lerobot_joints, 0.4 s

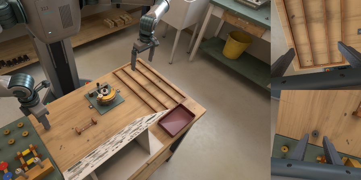R joints 87 60 -93 120 -95 85 -40, 513 -323 57, 0 0 -100, 99 17 0, 42. L joints 90 55 -89 120 -90 91 65, 520 280 112, 0 0 -100, 0 -100 0, 128. Torso joints 650. Base. Camera 1067 -339 821, -44 48 -76, 66 75 9
{"right_j1.pos": 86.6, "right_j2.pos": 60.3, "right_j3.pos": -93.4, "right_j4.pos": 119.5, "right_j5.pos": -94.9, "right_j6.pos": 84.9, "right_j7.pos": -40.2, "right_grip.pos": 32, "left_j1.pos": 90.0, "left_j2.pos": 55.0, "left_j3.pos": -88.8, "left_j4.pos": 119.8, "left_j5.pos": -89.7, "left_j6.pos": 90.9, "left_j7.pos": 64.9, "left_grip.pos": 100, "t1.pos": 649.8, "forward.pos": 0.0, "left.pos": 0.0, "turn_left.pos": 0.0}

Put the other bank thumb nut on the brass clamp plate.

{"right_j1.pos": 86.1, "right_j2.pos": 60.7, "right_j3.pos": -93.6, "right_j4.pos": 119.3, "right_j5.pos": -95.2, "right_j6.pos": 84.5, "right_j7.pos": -41.7, "right_grip.pos": 33, "left_j1.pos": 90.0, "left_j2.pos": 54.9, "left_j3.pos": -88.8, "left_j4.pos": 119.8, "left_j5.pos": -89.7, "left_j6.pos": 91.0, "left_j7.pos": 64.9, "left_grip.pos": 100, "t1.pos": 649.9, "forward.pos": 0.1, "left.pos": 0.0, "turn_left.pos": 0.0}
